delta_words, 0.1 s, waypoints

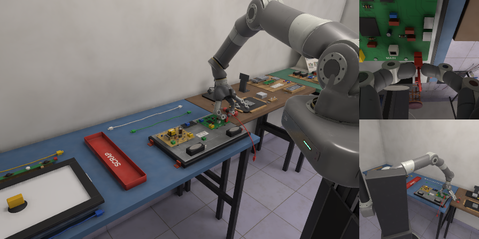R 260 581 1145, 23 95 -19, 78 -6 62, 7, tips 0 -17 157, 30 126 155, 0 13 159, -30 126 155. Base. Camera 1447, 1 46 89, 100 -3 0

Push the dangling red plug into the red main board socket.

R down 4 near 1 tipaway 0 open 1t500498500i500500500m500501500 B500500500
